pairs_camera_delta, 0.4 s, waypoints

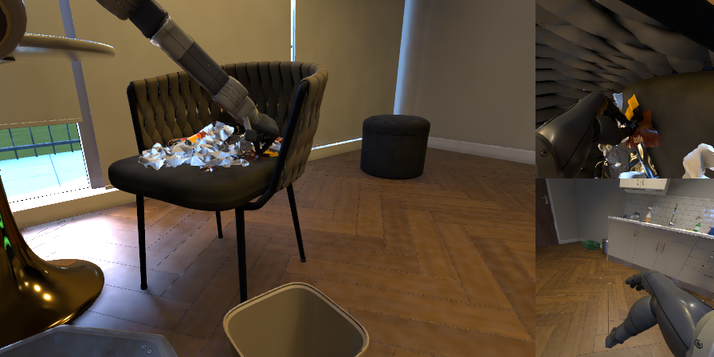R 160 -221 284, 52 71 48, 71 -5 -70, 96, tips 15 -12 123, 21 106 124, 4 106 125, -13 107 122, -28 104 102. L -19 -88 945, -19 57 80, -93 16 -33, 0, tips 15 -39 125, 17 -51 126, 6 -44 70, -10 -40 62, -21 -39 56. Camera 678, -2 -95 -31

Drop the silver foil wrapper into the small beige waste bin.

L: position x=-1 y=-9 z=-2 thumb thumb_x=+3 thumb_y=-25 thumb_z=-10 index index_x=+4 index_y=+23 index_z=-11 middle middle_x=+0 middle_y=+0 middle_z=-4 ring ring_x=+0 ring_y=+0 ring_z=-4 little little_x=+0 little_y=-1 little_z=-3
